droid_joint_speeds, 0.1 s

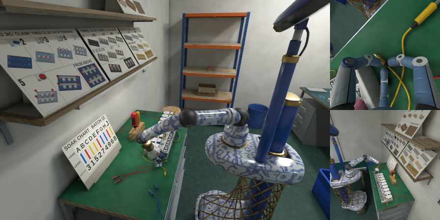R joints -37 77 -38 66 32 79 -29, 501 112 4, -45 -24 -86, 76 41 -51, 18, tips 0 -18 133, 15 7 131, -15 6 131. Torso joints 590. Base. Camera 247 990 837, 23 -87 -43, -97 -26 0

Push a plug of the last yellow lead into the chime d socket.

[0.00, 0.00, 0.00, 0.00, 0.00, 0.00, 0.00, 0.85, 0.000, 0.000, 0.000, 0.000, 0.000, 0.000, -0.007, 0.009, 0.011, 0.000, 0.000, 0.000, 0.00]
